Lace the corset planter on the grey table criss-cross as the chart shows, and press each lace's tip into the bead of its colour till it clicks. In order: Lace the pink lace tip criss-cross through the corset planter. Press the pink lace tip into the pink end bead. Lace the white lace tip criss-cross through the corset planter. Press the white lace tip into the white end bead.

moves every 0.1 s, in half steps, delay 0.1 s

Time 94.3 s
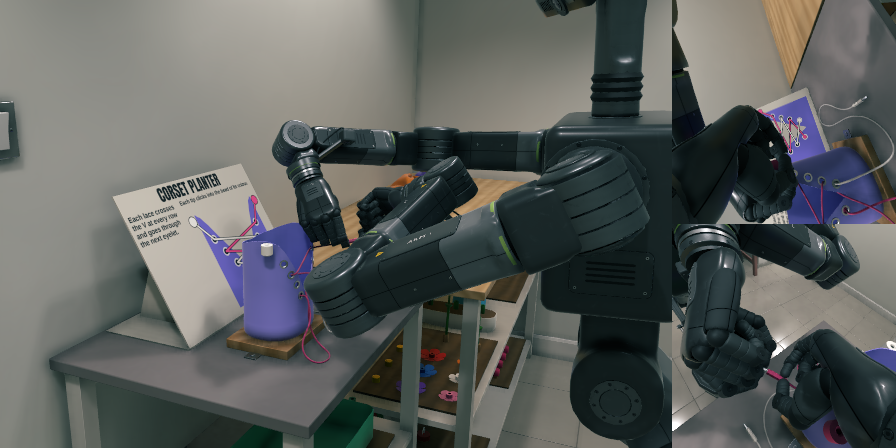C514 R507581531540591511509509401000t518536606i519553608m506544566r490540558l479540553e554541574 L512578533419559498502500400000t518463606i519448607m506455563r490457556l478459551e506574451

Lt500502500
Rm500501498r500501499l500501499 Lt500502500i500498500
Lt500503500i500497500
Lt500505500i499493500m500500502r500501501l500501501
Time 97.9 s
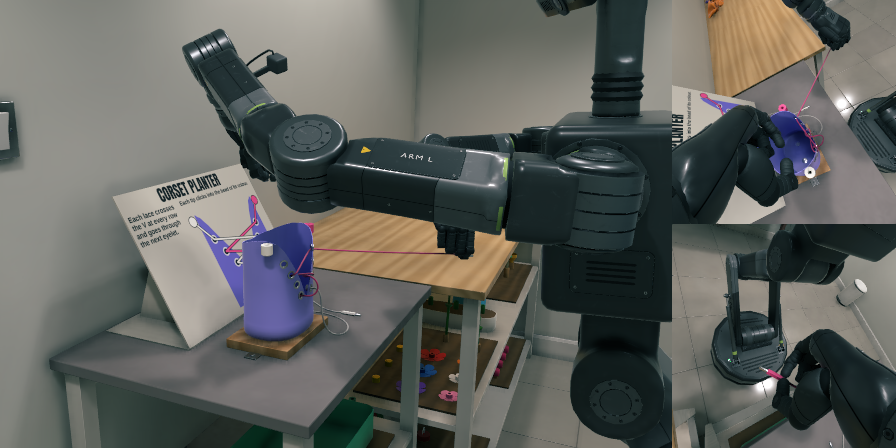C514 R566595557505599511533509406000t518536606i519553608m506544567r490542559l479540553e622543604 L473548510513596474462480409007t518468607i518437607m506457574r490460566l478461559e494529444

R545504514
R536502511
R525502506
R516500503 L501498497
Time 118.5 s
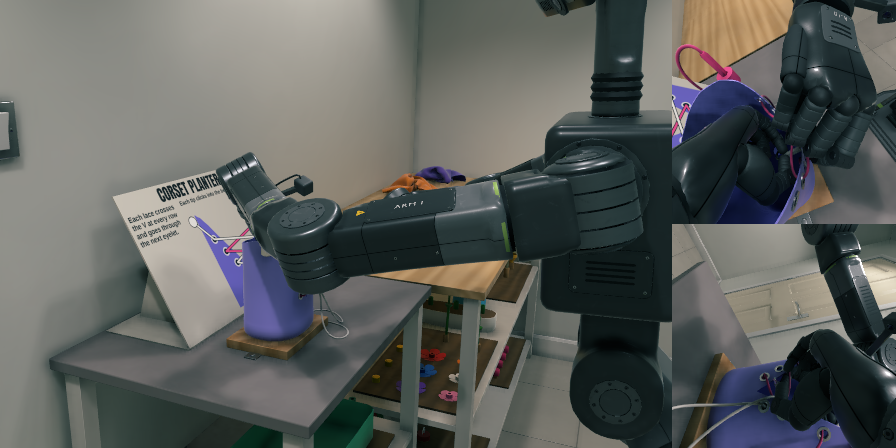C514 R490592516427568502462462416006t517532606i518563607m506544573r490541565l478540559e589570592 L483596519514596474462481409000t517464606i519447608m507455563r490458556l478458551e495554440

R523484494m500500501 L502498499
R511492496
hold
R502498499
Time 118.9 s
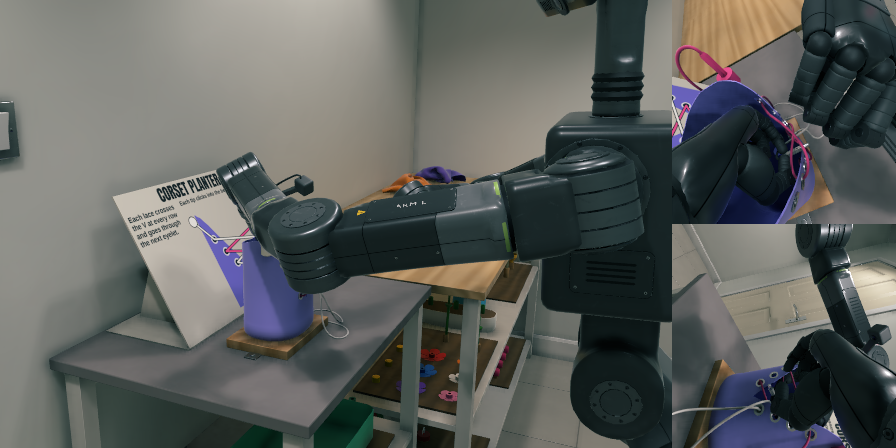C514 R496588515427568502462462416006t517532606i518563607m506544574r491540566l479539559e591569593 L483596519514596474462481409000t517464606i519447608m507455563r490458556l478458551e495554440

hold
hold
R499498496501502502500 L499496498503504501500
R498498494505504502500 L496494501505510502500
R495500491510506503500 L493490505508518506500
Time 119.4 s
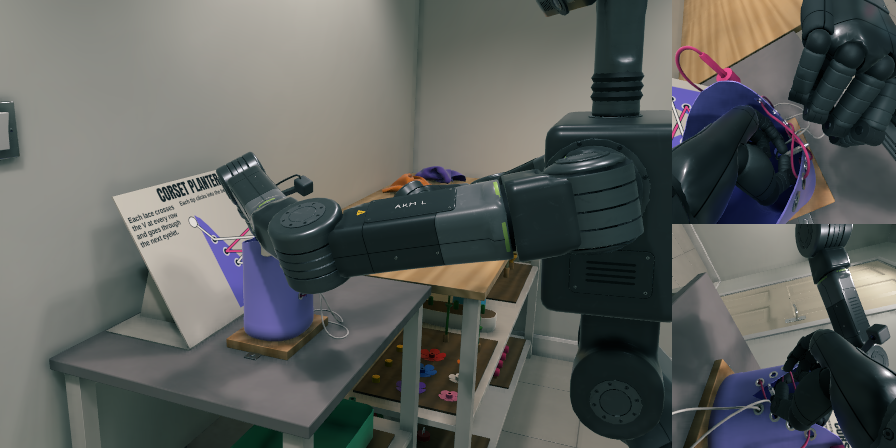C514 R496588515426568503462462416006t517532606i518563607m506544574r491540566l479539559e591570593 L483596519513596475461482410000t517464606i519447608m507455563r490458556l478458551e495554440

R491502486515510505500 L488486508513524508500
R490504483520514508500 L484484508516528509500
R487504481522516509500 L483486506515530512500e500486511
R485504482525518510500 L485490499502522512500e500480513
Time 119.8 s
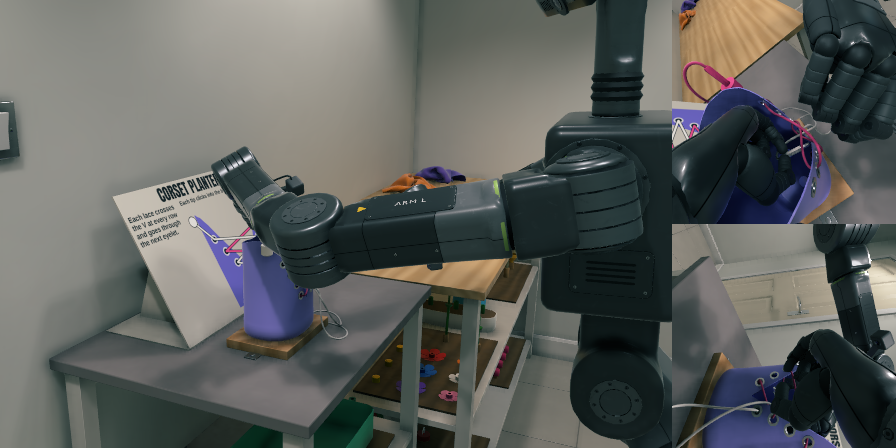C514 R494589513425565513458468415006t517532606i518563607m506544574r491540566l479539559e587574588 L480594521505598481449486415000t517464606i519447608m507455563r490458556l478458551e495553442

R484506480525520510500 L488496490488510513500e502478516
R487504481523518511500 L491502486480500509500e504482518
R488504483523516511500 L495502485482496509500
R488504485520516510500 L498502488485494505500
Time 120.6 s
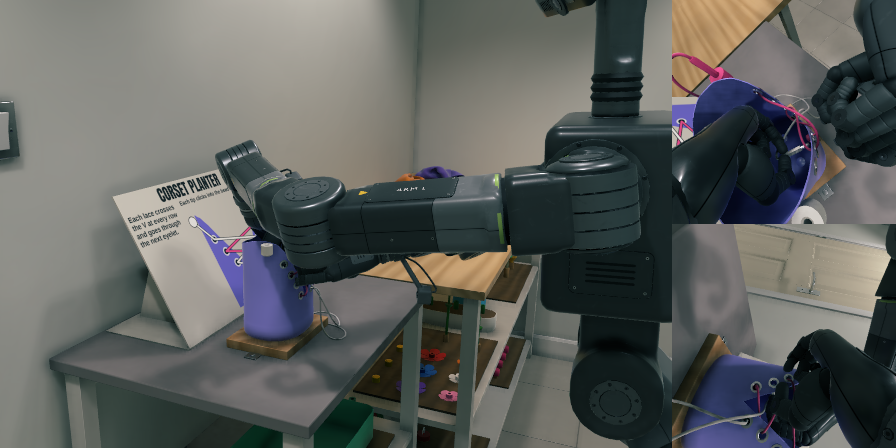C514 R488591508425546547442486420006t517532606i518563607m506544574r491540566l479539559e575585573 L476594518494595469445471422000t517464606i519447608m507455563r490458556l478458551e495548446

R498498494 L516498490
R501498497503502501500 L514500491
L508500493
hold
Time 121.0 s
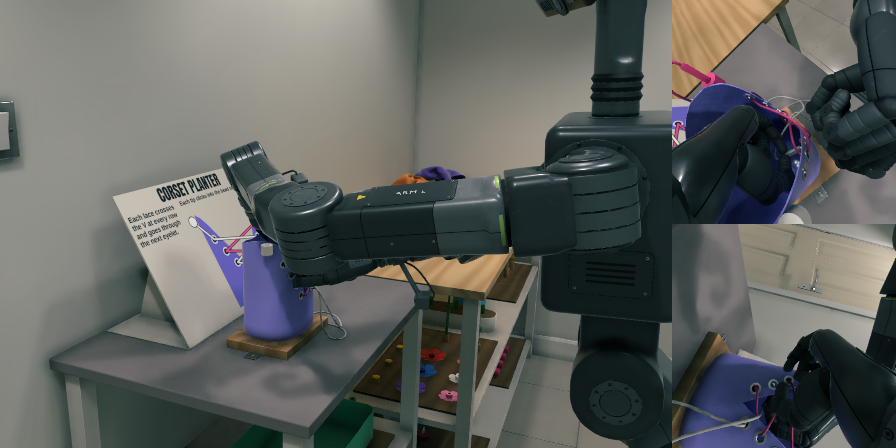C514 R488591508425543551440488421006t517532606i518563607m506544574r491540566l479539559e574586570 L479594516494595469445471422000t517464606i519447608m507455563r490458556l478458551e495549443

hold
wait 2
R498500501 L504496499
R497502503500498500500
R492506507 L507498495
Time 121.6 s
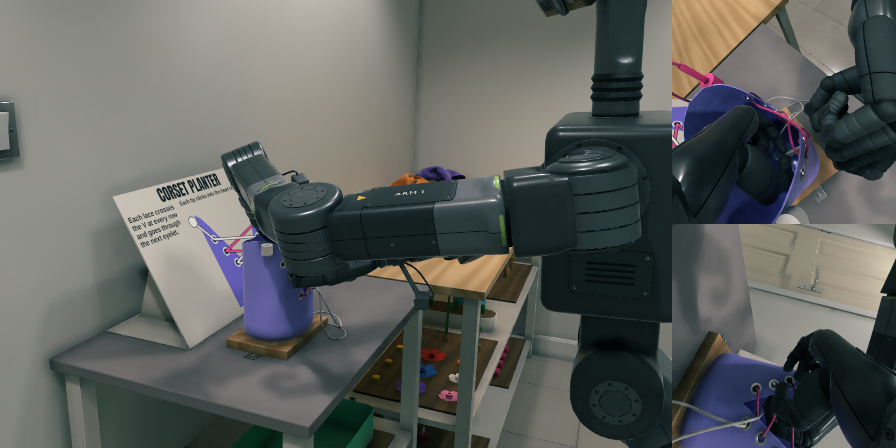C514 R487591508425543551440488421006t517532606i518563607m506544574r491540566l479539559e574586570 L479594516494595469445471422000t517464606i519447608m507455563r490458556l478458551e495549443

R490508508 L509498495
R488508508 L509498495
R490504508 L507498495
R494500506 L505498496
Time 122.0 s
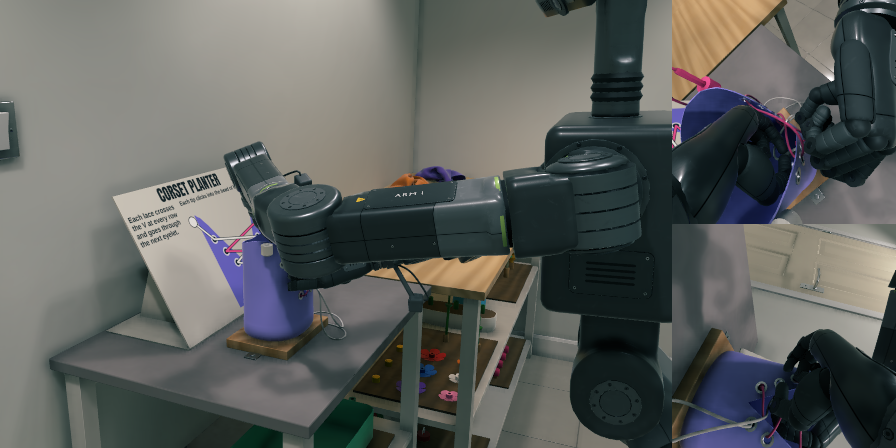C514 R485593510425543550440488421006t517532606i518563607m506544574r491540566l479539559e574586571 L480594515494595469445471422000t517464606i519447608m507455563r490458556l478458551e494550442

R498498505 L503498497
hold
R500498500
Rt500503500i500498500
Rt500505500i500496500
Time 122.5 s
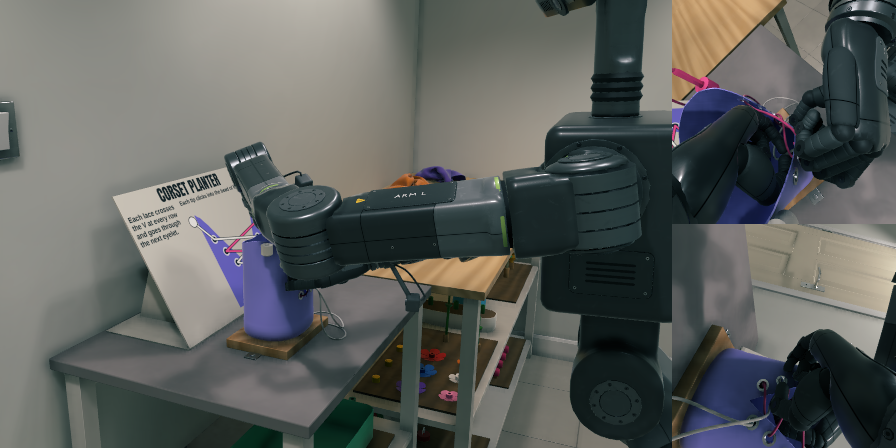C514 R484593511425543550440488421006t517532606i518563607m506544574r491540566l479539559e575586571 L480594515494595469445471422000t517464606i519447608m507455563r490458556l478458551e494550441

Rt500499500i500495500
Ri500495500
Rt500497500i500495500
Ri500495500
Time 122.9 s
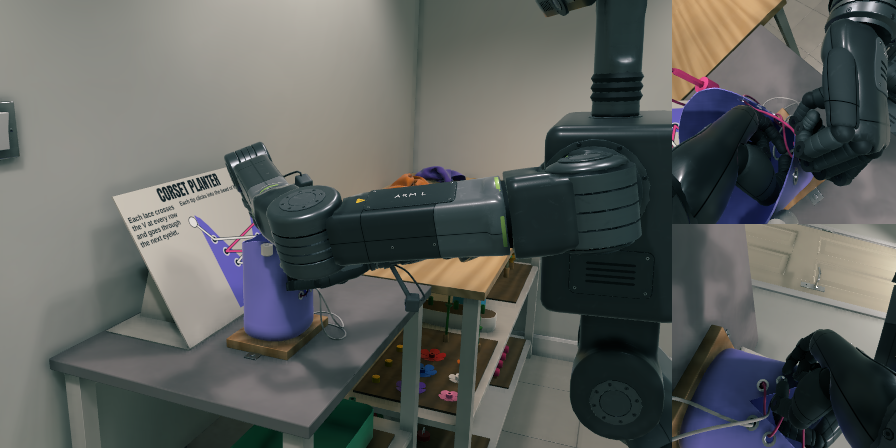C514 R484593511425543550440488421003t517533606i518558608m506544574r491540566l479539559e574586571 L480594515494595469445471422000t517464606i519447608m507455563r490458556l478458551e494550441

Ri500495500
Rt500501500i500499500
Rt501504499i501498498m500500499r500500499l500500499
Rt500502500i500498500m500500501r499500500l500500501
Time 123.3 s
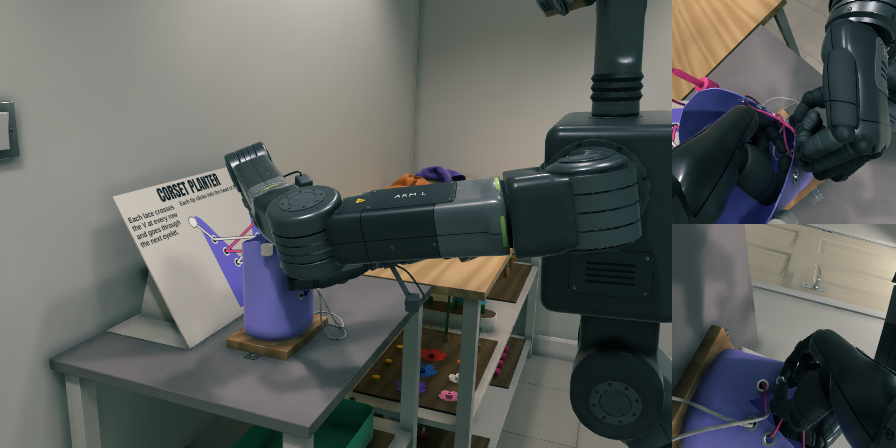C514 R484593511425543550440488421001t517532606i519553608m506544574r491540566l479539559e574586571 L480594515494595469445471422000t517464606i519447608m507455563r490458556l478458551e494550441

Rt500505500m500500501l500500501
Rt500505501
Rt500501500
Rt500501498i501496497m500500499r500500499l500500499
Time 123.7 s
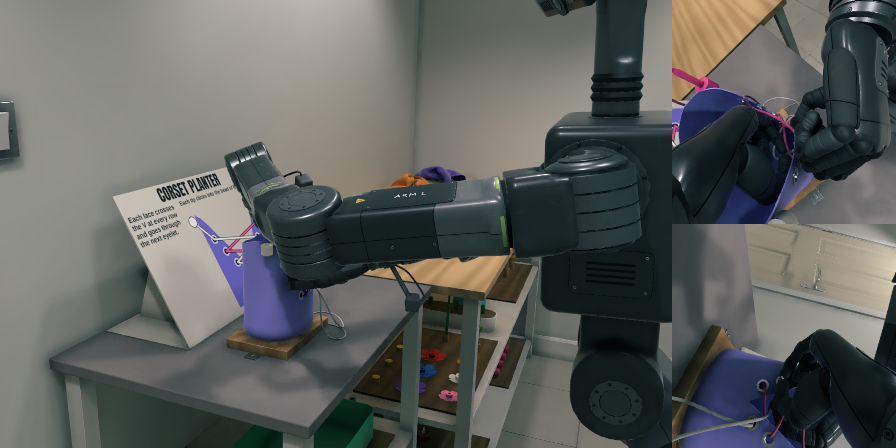C514 R484593511425543550440488421000t517536607i519552608m506543575r490540566l479539560e574586571 L480594515494595469445471422000t517464606i519447608m507455563r490458556l478458551e494550441

Rt500504497i501494496m500500497r500500497l500500497
Rt501505497l501500497
Rt501503498i501497498m500500497r500500497
Rt501504498i501496498m500500497r500500497l501501497
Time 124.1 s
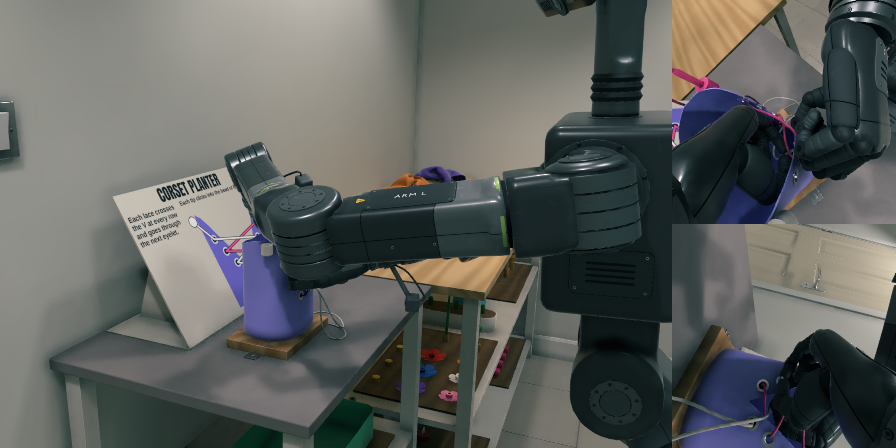C514 R484593511425543550440488421000t517536606i519551607m506544572r490540564l479539558e574586571 L480594515494595469445471422000t517464606i519447608m507455563r490458556l478458551e494550441

Rm500500497
Ri501495498m500500497r500500497l500500498
Rt501505498m500500497r500501497l500500498
Rm500500497l500500498
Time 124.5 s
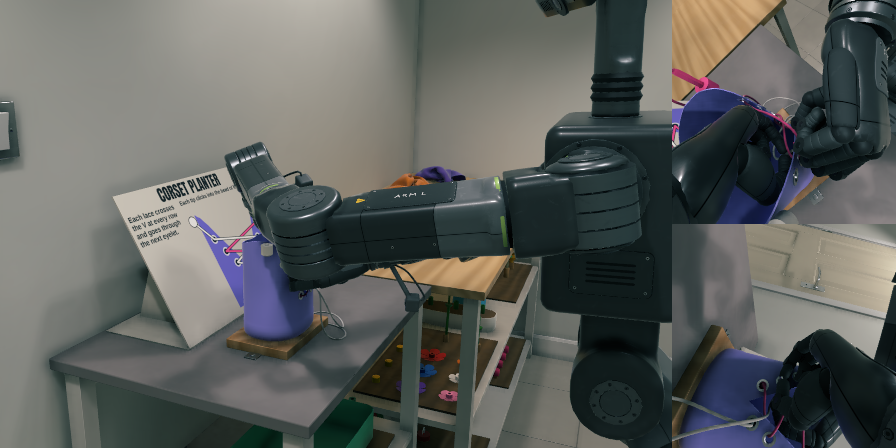C514 R484593511425543550440488421000t518536606i520551608m506544569r490540561l479540555e574586571 L480594515494595469445471422000t517464606i519447608m507455563r490458556l478458551e494550441

Ri500495497m500500497r500501498l500501498 Li501504497m500500501l500500501
Rt501506498m500500497r500501498l500501498 Lt500499499i500499499m500502503r500501504l500500503
Lt500503500i499494499m500501507r500502508l501502507
Rt501506497m500501498r500501499l500501499 Lt500504501i499492500l501502504
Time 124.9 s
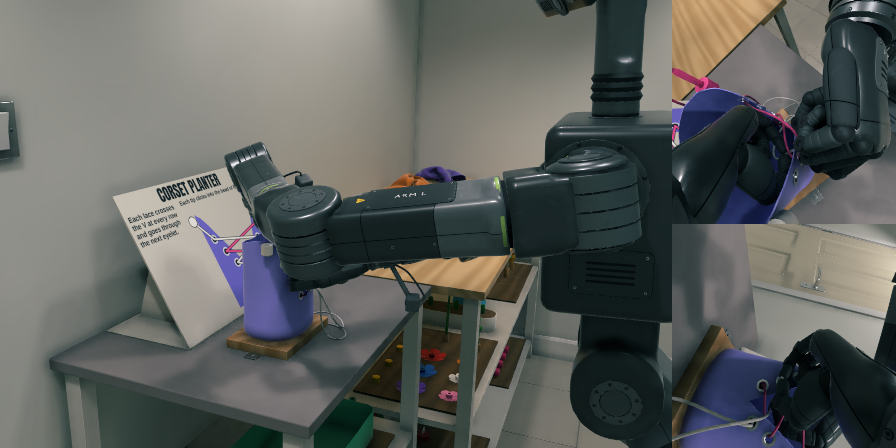C514 R484593511425543550440488421000t518536606i519551608m507544565r490541558l478541552e574586571 L480594515494595469445471422000t517463606i519447608m507456564r490458557l478458552e494550441

Ri501494496r500501499 Lt500504501i499493500l500501502
Rm500501499 Lm500500502r500500502l500500502
R505498496t501507497r500501499 L500492500t500502500m499500502r500500502
R510498492 L497484503m499500502
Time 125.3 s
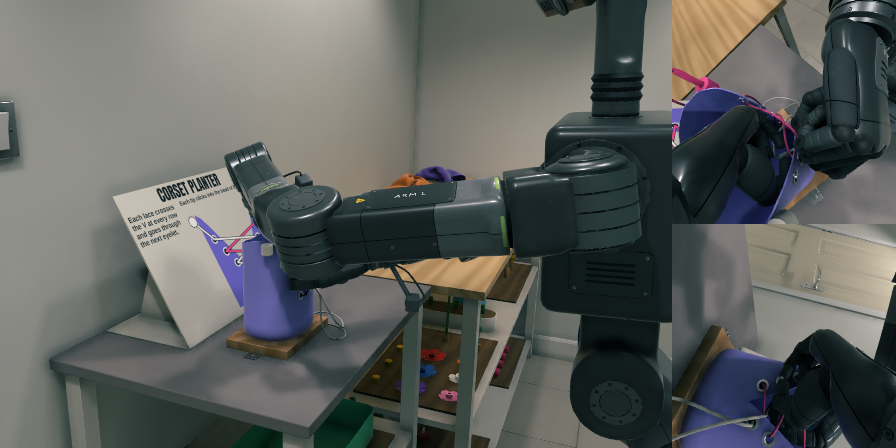C514 R484593511425543550440488421000t518536606i519551608m507545563r490542556l478542551e574586571 L480594515494595469445471422005t517467607i518439608m507457570r490460564l478460557e494550441

R519498487e499498498 L496478508504498499500m500500502l500500501
R529500479t501507496e501502496 L499478509508494493500m500500502
R540502471501500497500e502512489 L503482509515490488500m500500502
R552504460i502493495e503524478 L505488509518486485500l501501501
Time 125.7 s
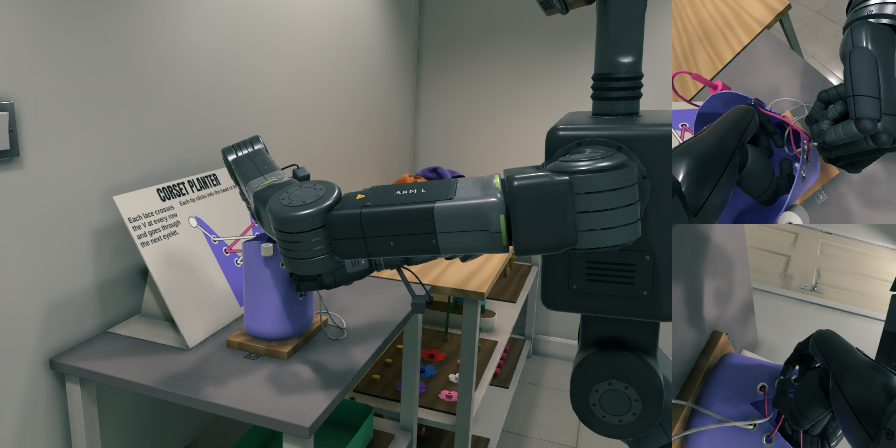C514 R487593508425543550440488421000t518536606i519551608m507545563r490542556l478542551e575586571 L480591516496596472446474420006t517468607i518438608m506457573r490460566l478460559e494548442

R559506451506502498500e496528465 L508490510520484484500
R563508444511506496500t501508496 L508492510521484482500
R559504456513502493500 L510494509520486484500
R546498479511494490500 L507494508518486485500
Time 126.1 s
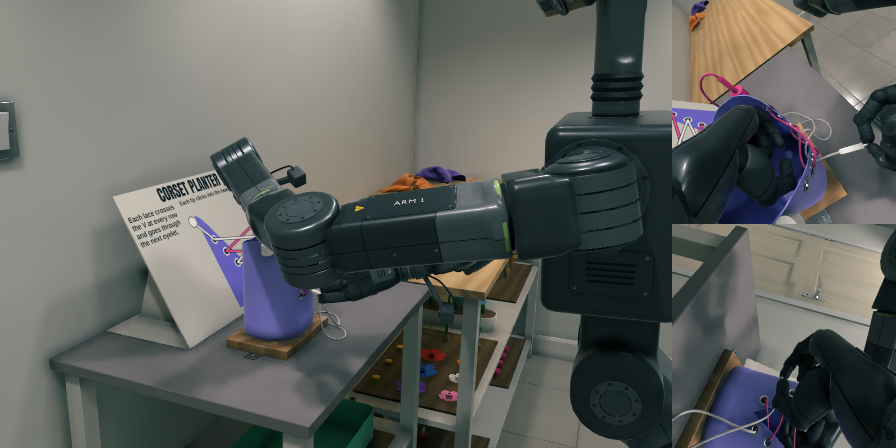C514 R499595499427543553439492421000t518536606i519551608m507545563r490542556l478542551e574592564 L481589519509598485452491412006t517468607i518438608m506457574r490460566l479461559e494552438

R523492517507484489500 L508494510516488486500
R497486550503476490500 L507494508515488488500
R479480567497474492500 L509494507514490491500
R477478568495474493500 L506496506512492492500
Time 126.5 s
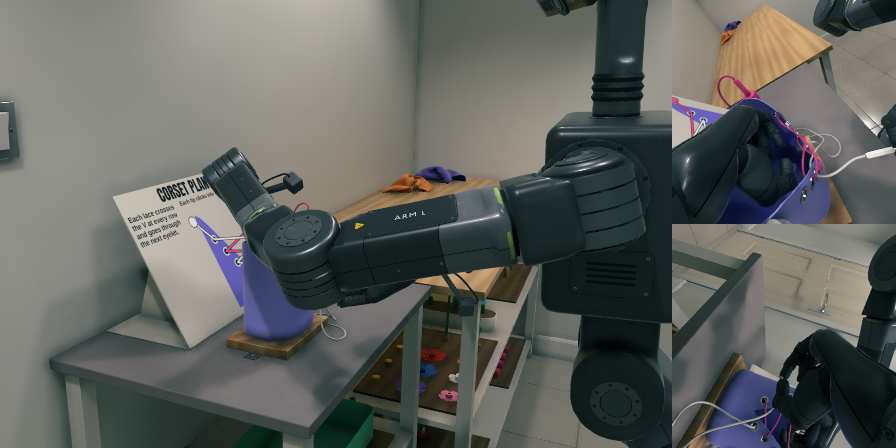C514 R503594500425545548447501415000t518536606i519551608m507545563r490543556l478542551e576589569 L483588521519598498460506408006t517468607i518438608m506457574r490460566l479461559e494557434

R480480558495478493500 L506496504509492490500
R483482548496480495500 L506496504510494492500
R484486540497484497500 L505496502508494493500
R488488532499486496500 L505496502507496495500
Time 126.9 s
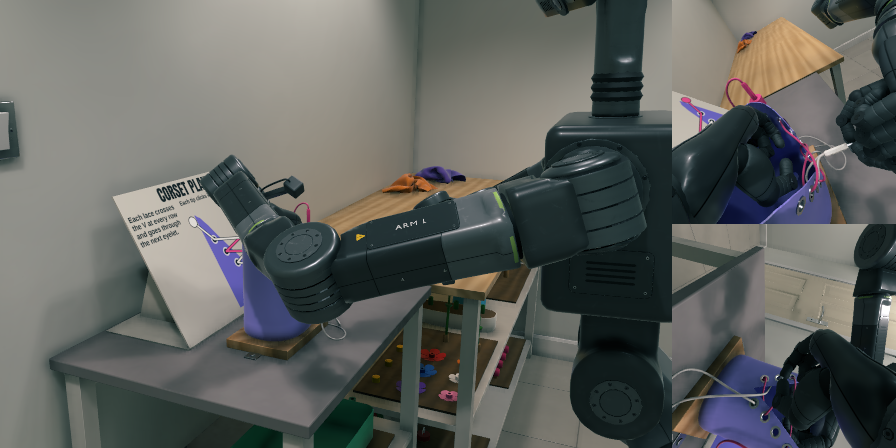C514 R499591512420550534461501408000t518536606i519551608m507545563r490543556l478542551e583576585 L484588523525596507466515407006t517468607i518438608m506457574r490460566l479461559e495560431

R492492524499490496500 L504496501505496496500
R495494517499494498500
R499496509
R499496504500498500500 L502498499
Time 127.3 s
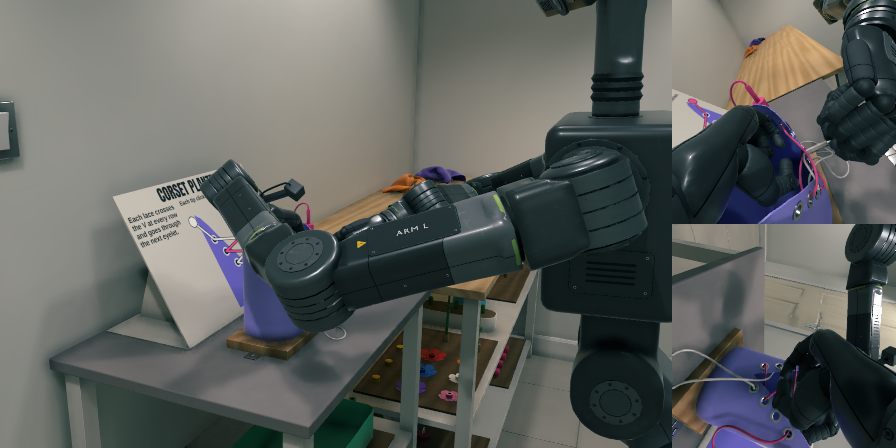C514 R497589517419552528468500405000t518536606i519551608m507545563r490543556l478542551e586569591 L485588524528595511469520407006t517468607i518438608m506457574r490460566l479461559e495562430

hold
hold
hold
hold
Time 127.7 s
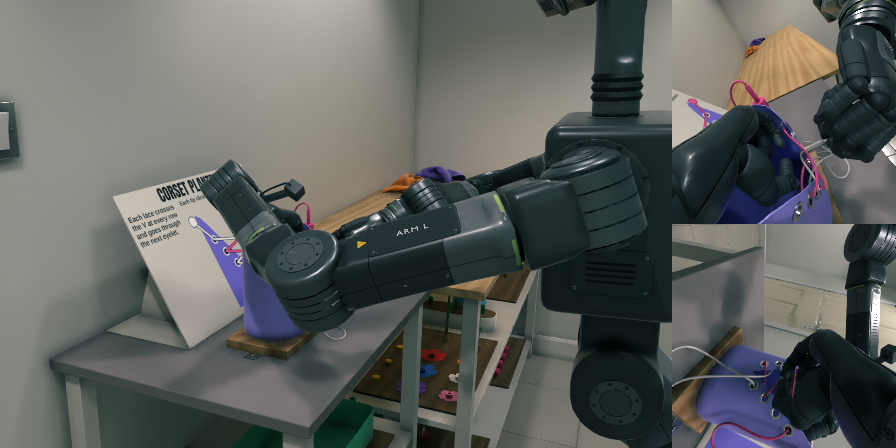C514 R496589518419552527469500405000t518536606i519551608m507545563r490543556l478542551e586568591 L485588524528595511469520407006t517468607i518438608m506457574r490460566l479461559e495562430

R497498499
R492498501501500502500
R482498504502500506500
R477498506503498509500
R477498506503498509500
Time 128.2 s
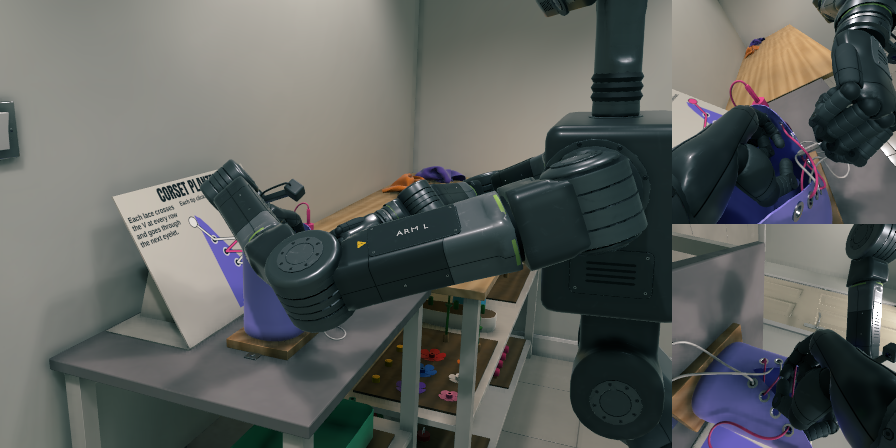C514 R494589519417550527469500405000t518536606i519551608m507545563r490543556l478542551e586569591 L485588524528595511469520407006t517468607i518438608m506457574r490460566l479461559e495562430

R480500505503498508500
R486498503 L501502497
R490498501501500504500 L501506497
L501512497
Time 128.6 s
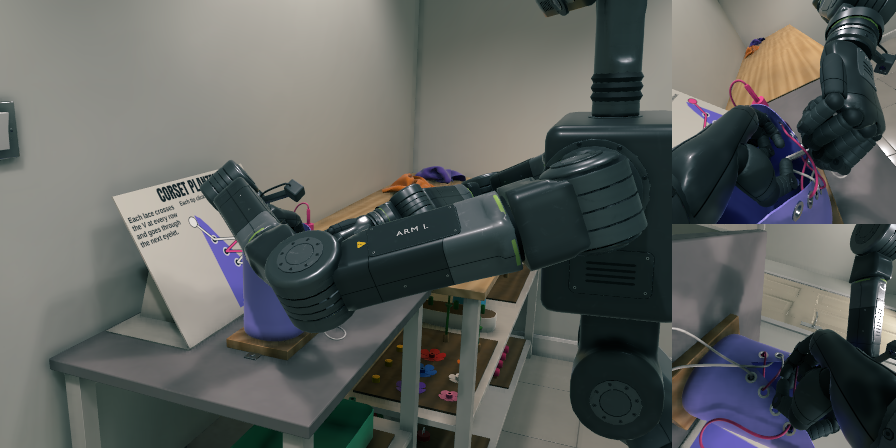C514 R489589520415545527470500405000t518536606i519551608m507545563r490543556l478542551e585569590 L485588524528595511469520407006t517468607i518438608m506457574r490460566l479461559e495562430

L502512499e501502497
R502498499 L502512499502500499500e501500497
L502506499e500500500
L502502499
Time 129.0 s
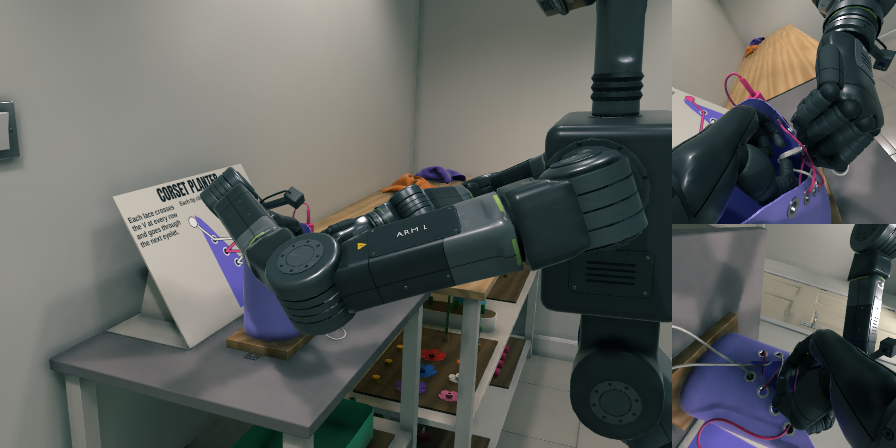C514 R489589520415545527470500405000t518536606i519551608m507545563r490543556l478542551e585569590 L484591524528595512469520407006t517468606i518438608m506457574r490460566l479461559e496563429

L502500499
Lt500495500i500505500
hold
Li500505500
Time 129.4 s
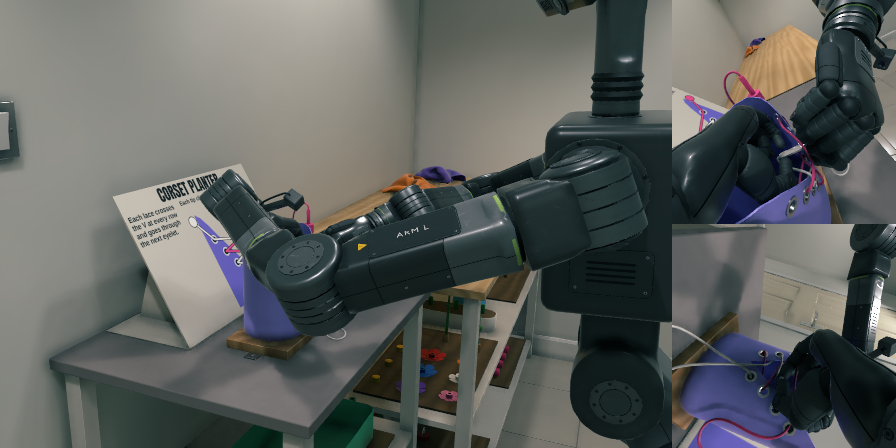C514 R489589520415545527470500405000t518536606i519551608m507545563r490543556l478542551e585569590 L484591524528595512469521407003t517466607i518440608m506457574r490460566l479461559e496563429

Lt500503500i500505500
Li500505500
Li501505500
Li501505499
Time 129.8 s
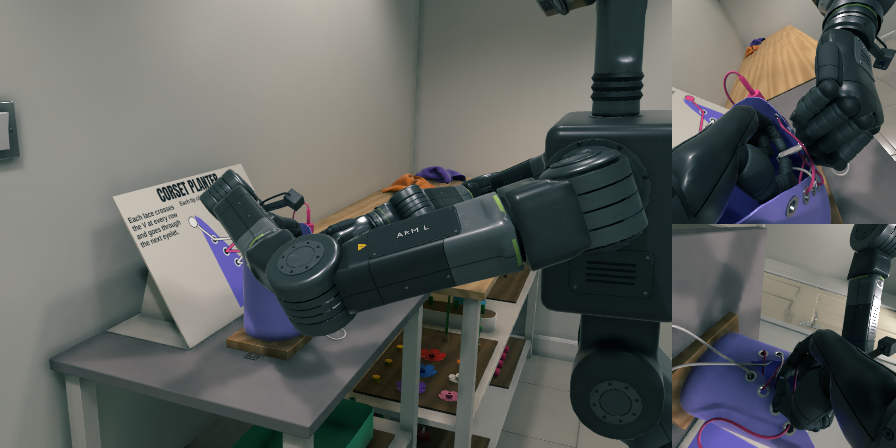C514 R489589520415545527470500405000t518536606i519551608m507545563r490543556l478542551e585569590 L484591524528595512469521407001t517467607i519445608m506457574r490460566l479461559e496563429

Lt500500499i500501499
Lt500496498i500503498m500500499r500500499l500500499
Lt501494498i501504497m500500497r500500497l500500497
hold
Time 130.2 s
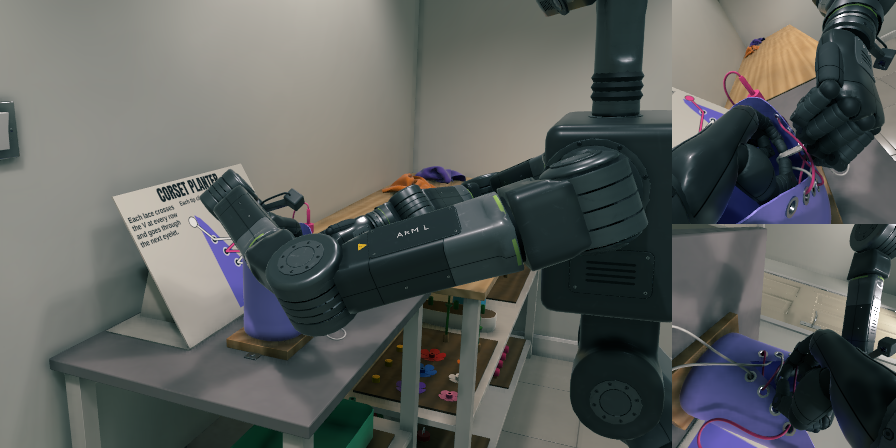C514 R489589520415545527470500405000t518536606i519551608m507545563r490543556l478542551e585569590 L485591524528595512469521407000t517466606i519448608m506457573r490460565l479461559e496563429

Li501505498m500500497r500500497l501500497
Lt501496499m500500497r500500497l501499497
Lm500500497
Lt501495498i501505497m500500497r500500497l500500498
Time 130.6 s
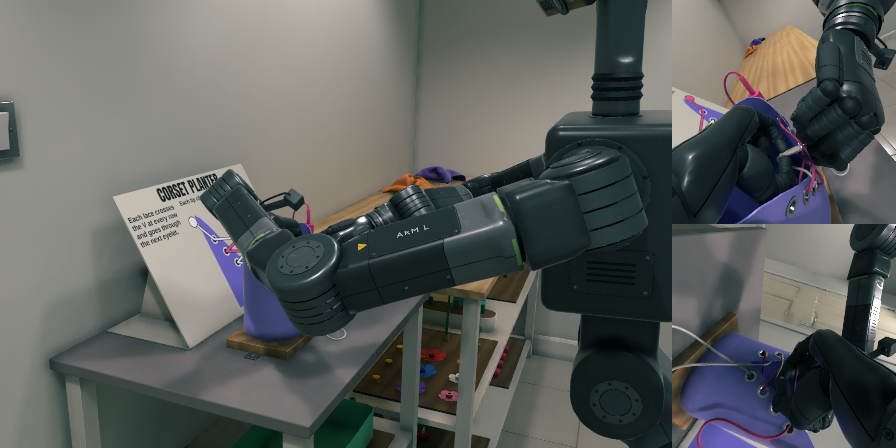C514 R489589520415545527470500405000t518536606i519551608m507545563r490543556l478542551e585569590 L484591524528595512469521407000t518465606i519448608m506457569r491460561l479460555e496563429

Rt501506497i501495497 Lt500495498m500500497r500500497l500500498
Rt500502499i500498499
Rt500499500i500501500 Li500506497m500500497r499499498l500499498
Rt500498500
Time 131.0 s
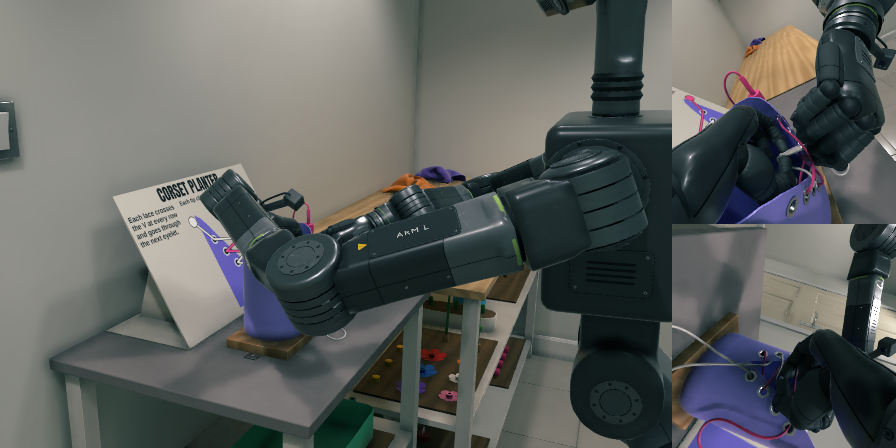C514 R489589520415545527470500405000t518536606i519551608m507545563r490543556l478542551e585569590 L484591524528595512469521407000t517465606i520448608m506457566r491460558l479460553e496563429

Rt500497500i500502500
Rt500497500i500503500 Lm500499499r500499499l500499499
Rt500494501i499507500m500499502r500499501l500499501
Ri499509500m500499506r500497503l500500503
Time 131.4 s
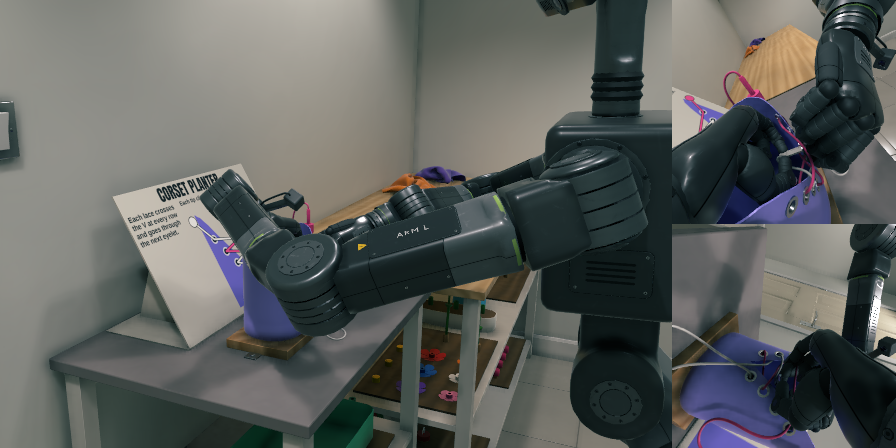C514 R489589520415545527470500405002t517533606i519554608m507545563r490542556l478542551e585569590 L485591524528595512469521407000t517465606i519448608m506456563r490459557l478459551e496563429

Rt500498500m500498507r500498506l501498505 Lm500499499r500498499
Rt500502500m500499507l501499503
R504498499m500500505r500500503l501498504
R510492499m500501504r500500502
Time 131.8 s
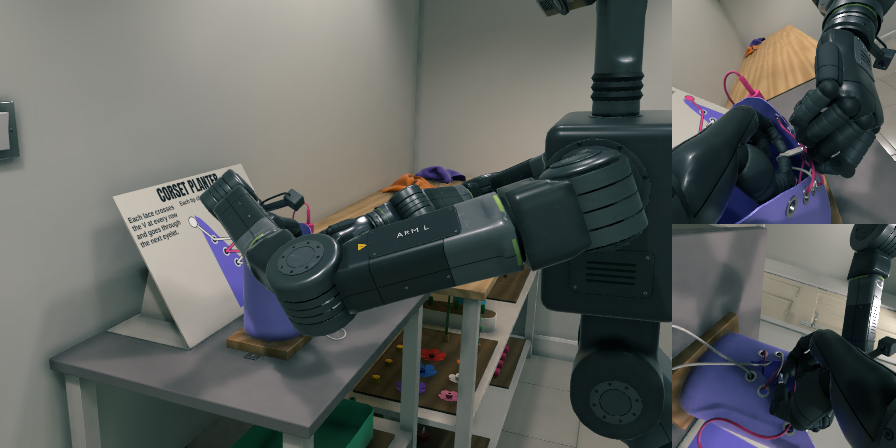C514 R489589520415545527470500405007t517530607i518562608m507543570r490540561l478540555e585569590 L484591524528595512469521407000t517465606i519448608m506455563r490457556l478459551e496563429

R520486497r500500502l501499503
R532478495r500500502l500500502
R541474496r500500502
R537476495t500500499r500500502e513484512
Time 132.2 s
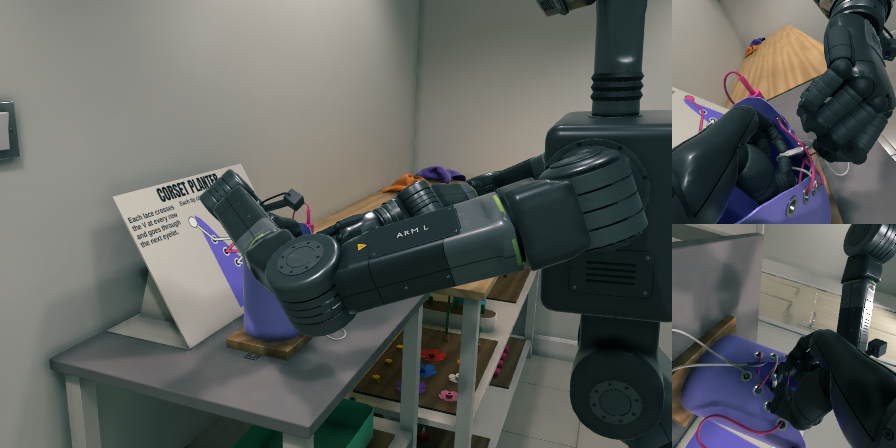C514 R494586520415545527470500405006t517532607i518562608m507544574r490540564l479539559e587569591 L484591524528595512469521407000t517465606i519448608m506455562r490457556l478459551e496563429

R525482498
hold
hold
hold
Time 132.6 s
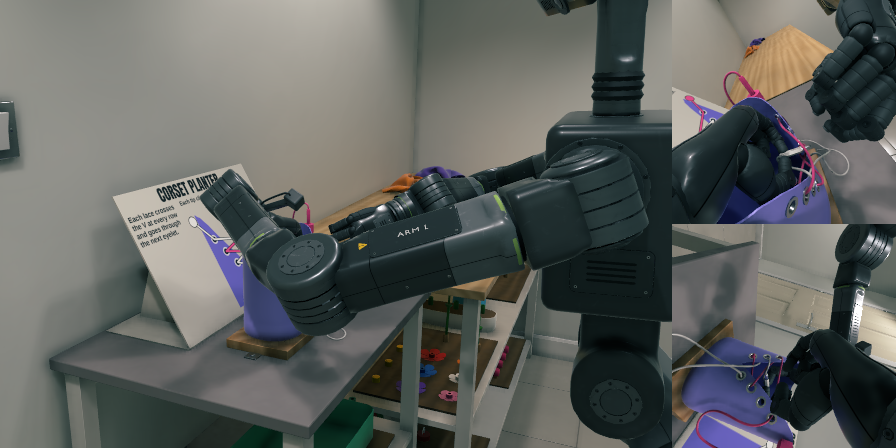C514 R498583519415545527470500405006t517532606i518562608m507544574r490540566l478539559e589566593 L485591524528595512469521407000t517465606i519448608m506455562r490457556l478459551e496563429

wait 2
R502498499504498501500 L499498498500496500500
R503498501509496501500 L497498497499490498500
R501500504517492500500 L493496498501484497500
R500502506523488500500 L489496498503478497500
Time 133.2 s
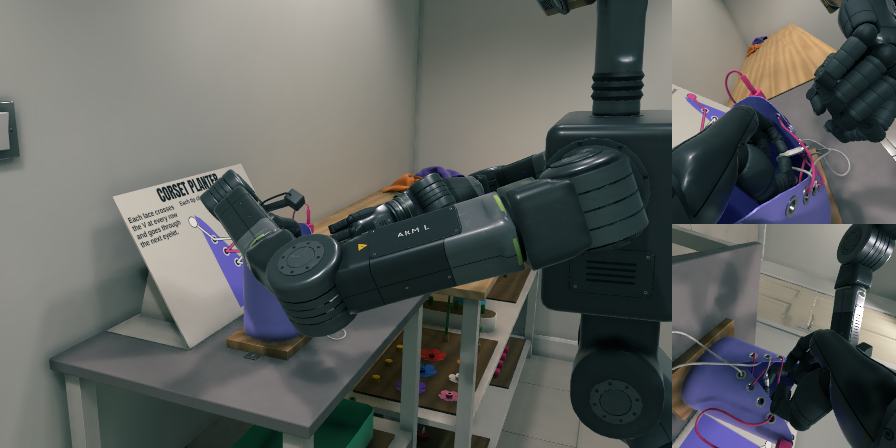C514 R498583520414544527471503404006t517532606i518562608m507544574r490540566l478539559e589566593 L484591524528595512472520406000t517465606i519448608m506455562r490457556l478459551e496563428

R499502509532486501500 L485496499503470497500
R500502511535484502500 L482496498503466497500
R500502511537482502500 L485494501506466498500
R498504513537482502500 L489496504506466500500
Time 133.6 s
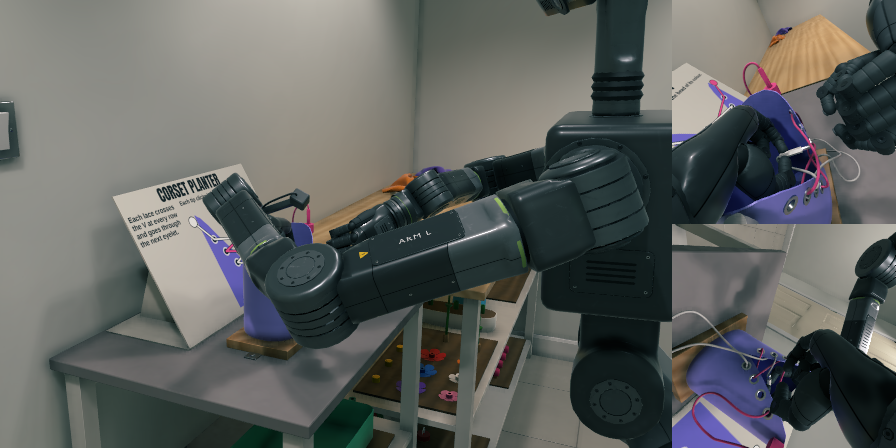C514 R497584521411537527480522405006t517532606i518562608m507544574r490540566l478539559e587559595 L481591524527594519491523403000t517465606i519448608m506455562r490457556l478459551e496565423

R498504511537484502500 L496494508507470502500
R498504511537484502500 L499494509508472504500
R500502511536484500500 L501496510508478504500i501505497
R500502511536484500500 L505496509508484504500m500500501r500500501l500500501
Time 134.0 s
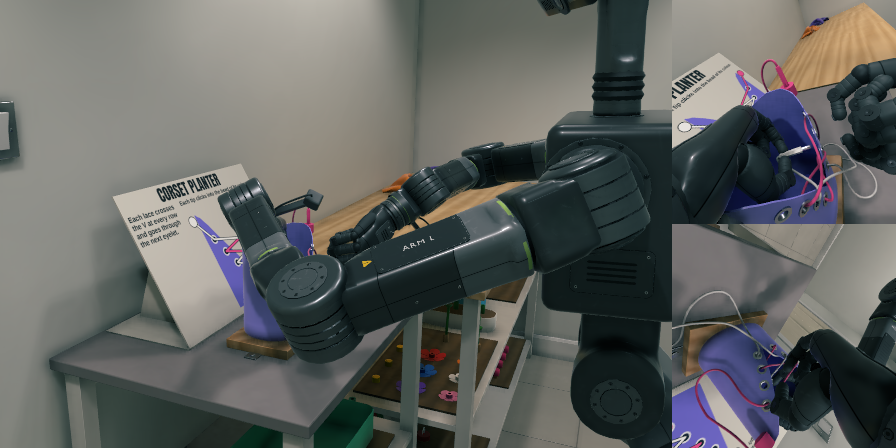C514 R497585524407529525491546412006t517532606i518562608m507544574r490540566l478539559e585552596 L479590526521593529512527405000t517465606i519448608m506455562r490457556l478459551e497566417

R500502511536484500500 L505496507505490502500
R500502511537484502500 L505496502503492503500
R500502513532484501500 L507498502
R500502511528486501500 L511498500
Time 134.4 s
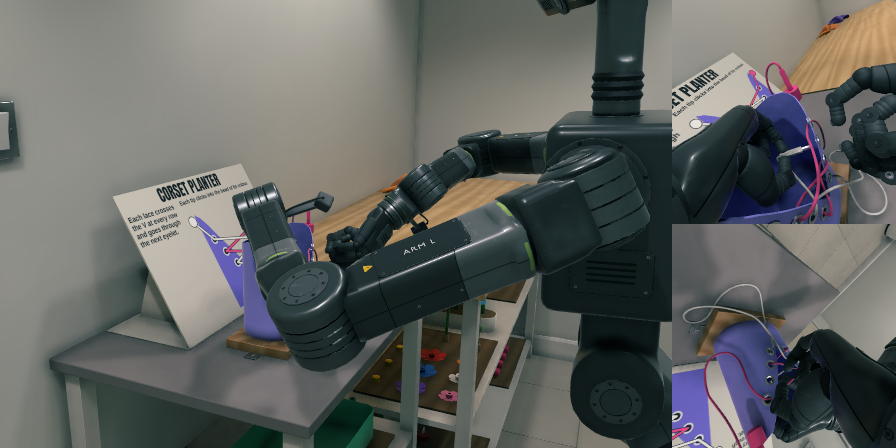C514 R496585526405522520500567426006t517532606i518562608m507544574r490540566l478539559e583546596 L479589528516592534520531407000t517465606i519448608m506455563r490457557l478459551e497568416

R499502509523490500500 L516498503
R500500506522492501500 L520498501
R501500504515494501500 L517498500r499500499
R501498502509496501500 L511498500
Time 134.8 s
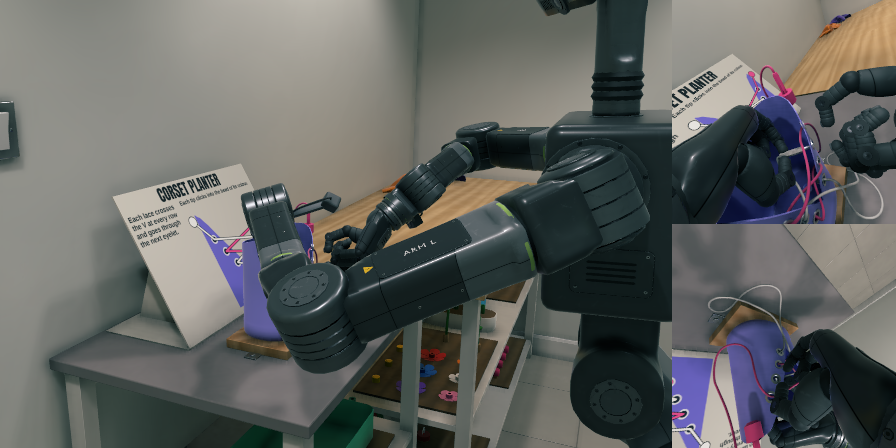C514 R496586528403518516505579439006t517532606i518562608m507544574r490540566l478539559e581542596 L482590528516592535520531407000t517465606i519448608m506455563r490457557l478459552e497568415

L506498500
hold
hold
hold
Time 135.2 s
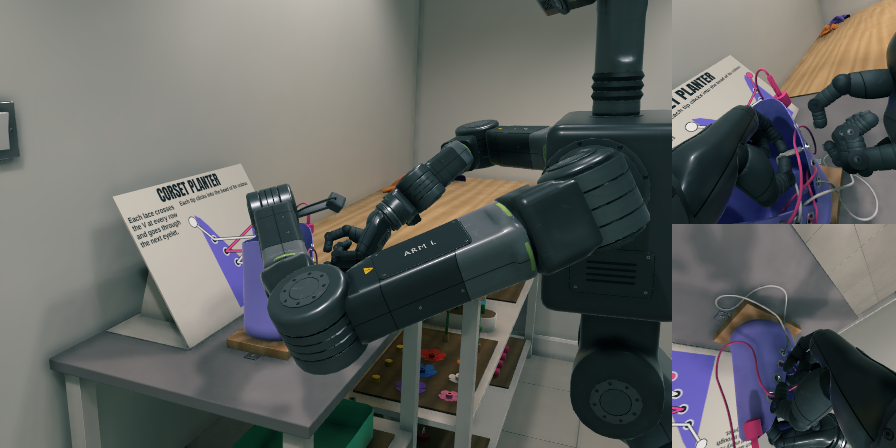C514 R495586529403517515506582443006t517532606i518562608m507544574r490540566l478539559e581541596 L483590529516592535520531407000t517465606i519448608m506455563r489457556l478459551e498568415

R499500496501500502500 L503498501
R497504497499500504500 L503496503e496494501
R490508497499502509500 L507496502
R488510496498502513500 L509496501
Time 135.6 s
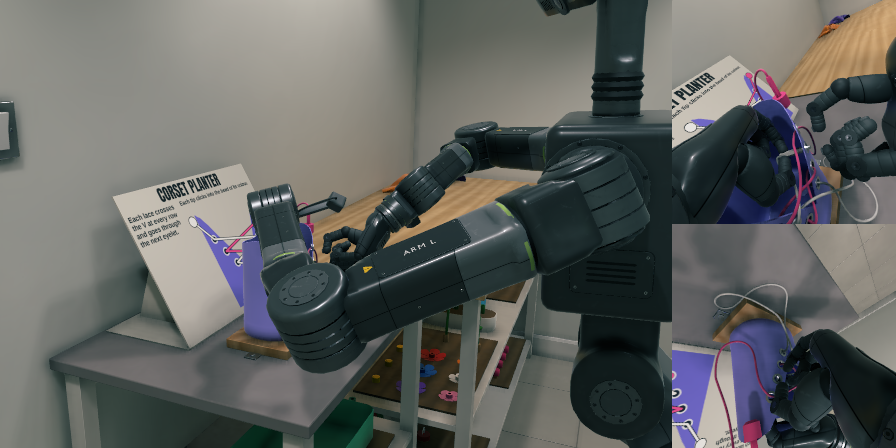C514 R495587529402516515504582442006t517532606i518562608m507544574r490540566l478539559e581542596 L484589529516592535520531407000t517465606i519448608m506455563r489457556l478459551e497568415

R487508494498502511500 L511498500
R488504496499502509500 L509498501
R490500497
R495500498
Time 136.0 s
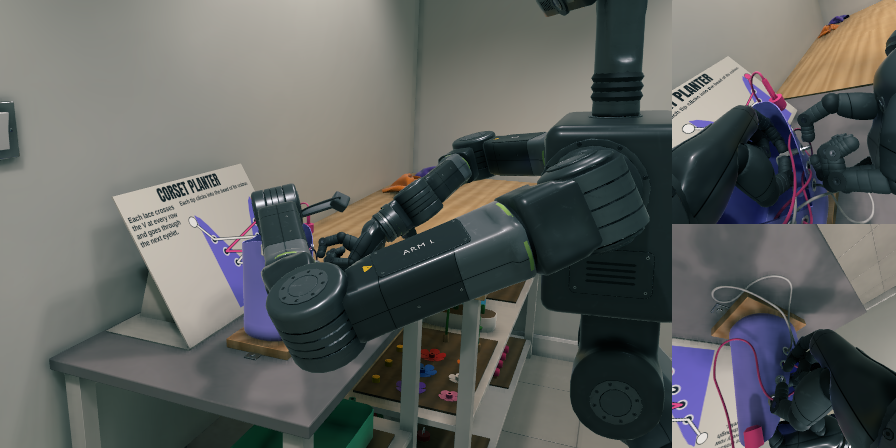C514 R492588528402509517497581441006t517532606i518562608m507544574r490540566l478539559e580547595 L485590529516592535520531407000t517465606i519448608m506455563r489457556l478459551e497568415

hold
hold
Rt500502501i500497500
Rt500505501i500495500
Rt500504500i500495500
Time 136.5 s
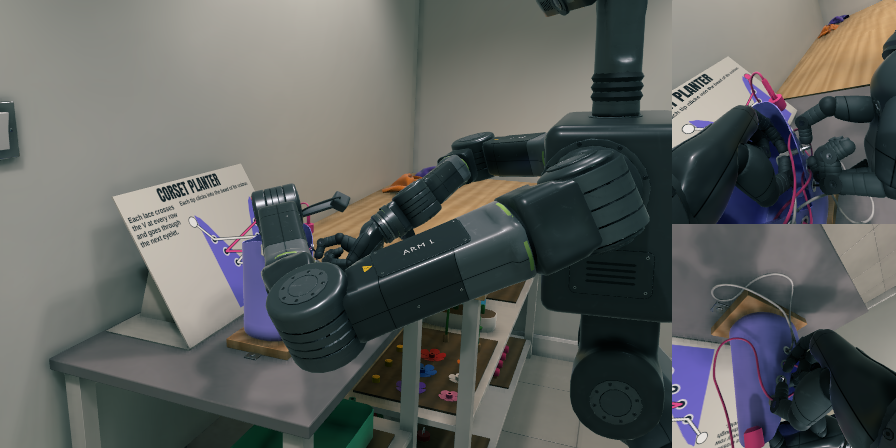C514 R491588528402508517497581442005t517532607i518561608m507544574r490540566l478539559e580548595 L485590529516592535520531407000t517465606i519448608m506455563r489457556l478459551e497568415

Rt500503500i501495500
Ri501494500
Rt500502500i501495500
Rt500498499i500499499
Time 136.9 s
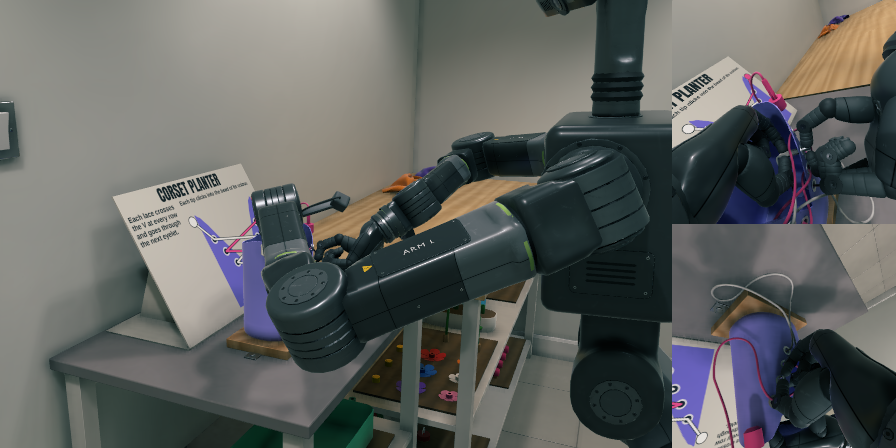C514 R491588528402508517497581442000t517536607i519554608m507544574r490540566l478539559e580548595 L485589529516592535520531407000t517465606i519448608m506455563r489457556l478459551e497568415

Rt500501498i500498498m500500499r500501499l500500499
Ri500498497m500500497r500500497l501500497
Rt501503499i501497499
Rm500500497r500500497l501501497
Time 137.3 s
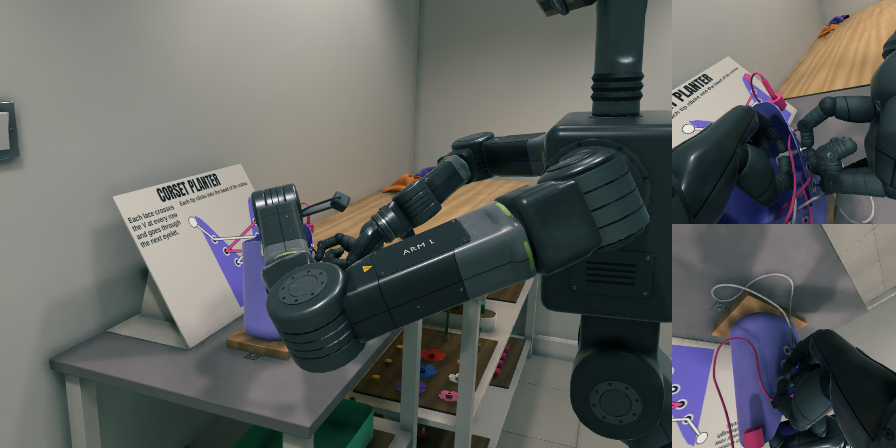C514 R491588528402508517497581442000t517536606i519553607m507544573r490540564l479539558e580548595 L485590529516592535520531407000t517465606i519448608m506455563r489457556l478459551e497568415

Rm500500497r500500497l500500498
Rt500503499i500497499m500500497r500500497l500500498
Rm500500497r500501497l500501498
Rt500504499m500500497
Ri501496498m500500497l500501498
Rm500501498r499501499 Li501504497
